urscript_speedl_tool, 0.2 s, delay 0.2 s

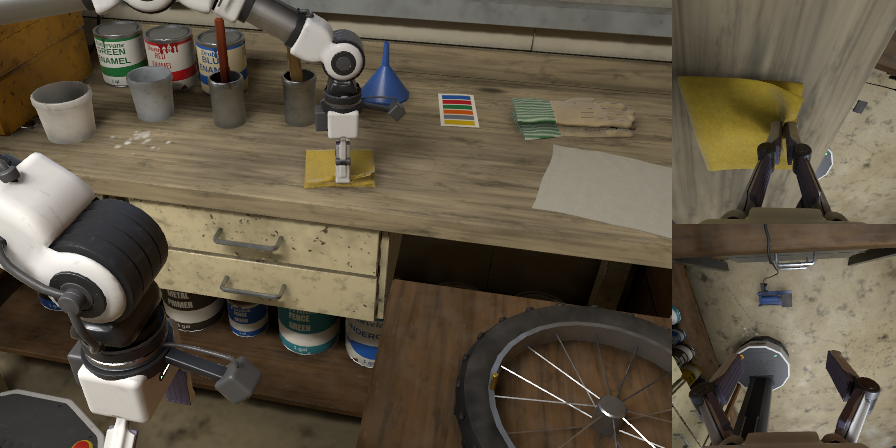R -162 500 340, 0 100 0, -22 0 -98, 96. L 13 600 971, 1 100 -4, 2 -4 -100, 5. Camera 619, 0 59 81, 100 0 0

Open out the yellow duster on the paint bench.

speedl(in_tool([0.002, -0.001, 0.001, 0.00, 0.00, 0.00]), a=5) # right
rq_move(0) # right
speedl(in_tool([-0.082, -0.003, 0.001, 0.00, 0.00, 0.07]), a=5) # left
rq_move(255) # left
